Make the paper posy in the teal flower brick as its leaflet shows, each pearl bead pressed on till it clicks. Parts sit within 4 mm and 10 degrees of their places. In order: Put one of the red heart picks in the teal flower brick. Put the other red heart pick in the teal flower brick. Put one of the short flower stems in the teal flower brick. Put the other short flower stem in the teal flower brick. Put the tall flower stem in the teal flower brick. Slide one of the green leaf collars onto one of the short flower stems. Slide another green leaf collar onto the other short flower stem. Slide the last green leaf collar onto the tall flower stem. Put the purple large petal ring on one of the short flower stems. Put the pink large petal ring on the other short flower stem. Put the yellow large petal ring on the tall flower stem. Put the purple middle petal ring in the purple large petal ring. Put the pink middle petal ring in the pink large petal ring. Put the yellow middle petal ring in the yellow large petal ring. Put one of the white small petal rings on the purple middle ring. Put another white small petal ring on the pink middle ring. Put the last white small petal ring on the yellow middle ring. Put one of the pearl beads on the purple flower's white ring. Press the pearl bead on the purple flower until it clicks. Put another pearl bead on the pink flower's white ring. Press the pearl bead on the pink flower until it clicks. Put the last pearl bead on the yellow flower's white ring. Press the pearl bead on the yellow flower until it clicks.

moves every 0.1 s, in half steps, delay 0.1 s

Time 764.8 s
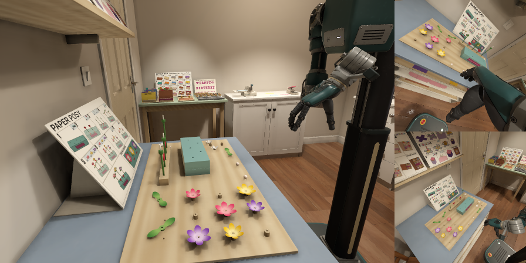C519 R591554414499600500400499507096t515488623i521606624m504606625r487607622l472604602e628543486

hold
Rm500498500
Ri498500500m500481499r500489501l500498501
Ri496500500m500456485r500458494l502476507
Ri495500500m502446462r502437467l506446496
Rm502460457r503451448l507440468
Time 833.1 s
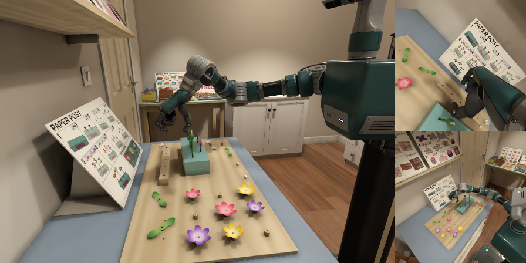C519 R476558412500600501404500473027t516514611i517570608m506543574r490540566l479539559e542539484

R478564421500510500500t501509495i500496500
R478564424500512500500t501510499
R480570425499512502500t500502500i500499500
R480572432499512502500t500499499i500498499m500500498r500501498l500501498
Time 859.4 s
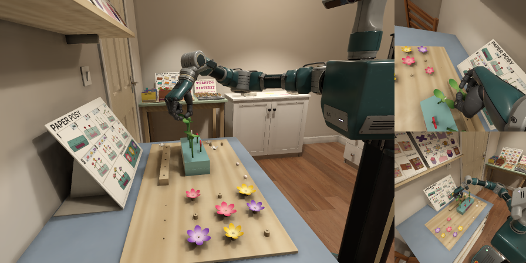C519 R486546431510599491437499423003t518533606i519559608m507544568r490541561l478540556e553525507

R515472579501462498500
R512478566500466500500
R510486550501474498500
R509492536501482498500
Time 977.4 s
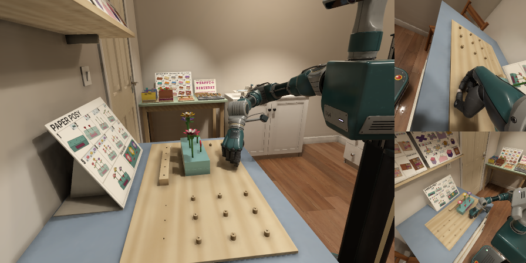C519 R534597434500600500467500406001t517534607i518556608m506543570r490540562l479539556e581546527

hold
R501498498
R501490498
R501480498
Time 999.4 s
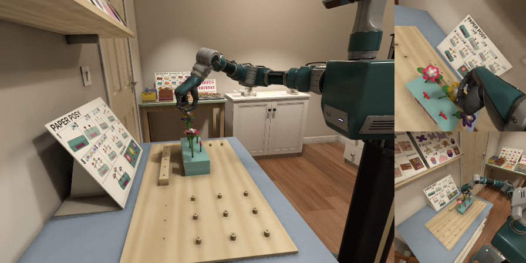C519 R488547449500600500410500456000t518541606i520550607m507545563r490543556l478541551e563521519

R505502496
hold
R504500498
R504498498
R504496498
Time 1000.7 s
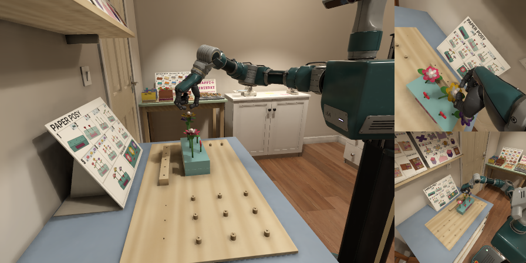C519 R488545449500600500410500456005t518532607i518561608m506544571r490541563l479539559e563520518

R501486498r500500502
R503470499t499497500i499503500m500500502r500500502
R504454505500498500500t499492500i499508500
R508446514500496500500t499488501i498513500r500499501
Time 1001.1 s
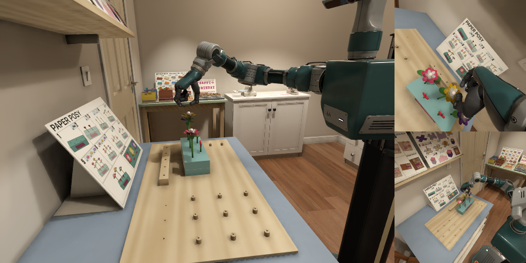C519 R488539449500600500411500455010t517529606i518565608m506543574r490541565l479539559e563518518

R510440534500494500500t497488501i498513500r500499501
R516436551500492500500t499491501
R520438568500492500500t499496500
R521442573500490500500
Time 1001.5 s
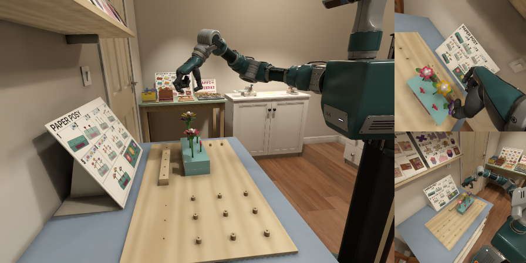C519 R491526460500600500413500451029t516516608i516578608m506543574r490540566l479539559e567514522

R522450576500490500500t500500499e535482523
R519456572500490500500
R520464563500492500500
R516472554501492498500
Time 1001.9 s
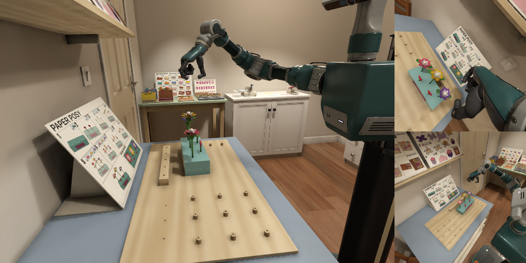C519 R495517476500600500417499445029t516516607i516578608m506543574r490540566l479539559e574512526

R513482540501492498500
R509488528500492500500
R505494515
hold
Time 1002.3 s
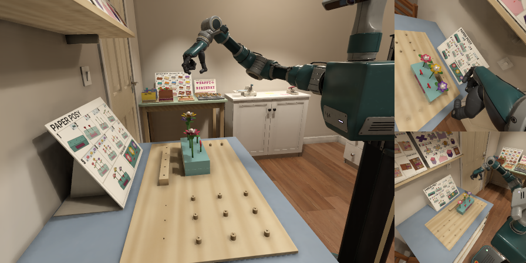C519 R496514483500600500419500441029t516516607i516578608m506543574r490540566l479539559e576511527

hold
hold
hold
hold
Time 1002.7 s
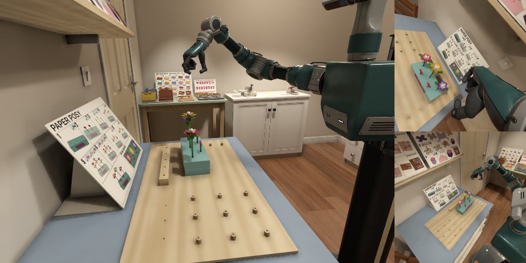C519 R496514483500600500419500441029t516516607i516578608m506543574r490540566l479539559e576512527

R504498498
hold
hold
hold
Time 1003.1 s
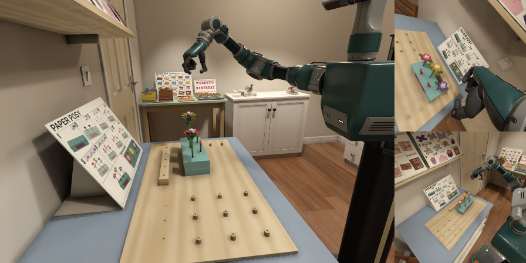C519 R497514483500600500419500441029t516516607i516578608m506543574r490540566l479539559e576511527

done
